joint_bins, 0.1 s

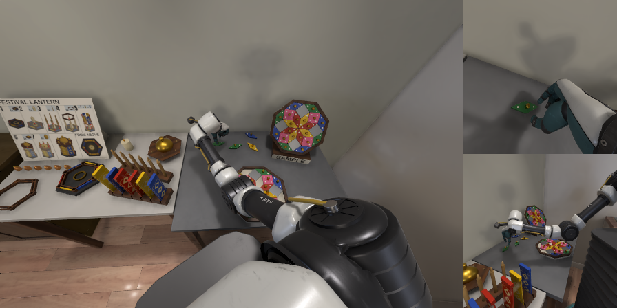R joints 39 2 64 -28 -76 51, 620 -332 843, 1 -2 -100, 63 -78 2, 17, tips 15 24 124, 15 69 125, 7 44 74, -10 40 66, -21 39 60. Torso joints 338. Base. Camera 79 -46 1435, 53 -37 -76, -55 -84 2

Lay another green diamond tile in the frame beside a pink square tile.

132 127 116 125 132 135 45 128 128 128 128 128 128 128 128 128 128 128 128 128 128 128 128 128 128 128
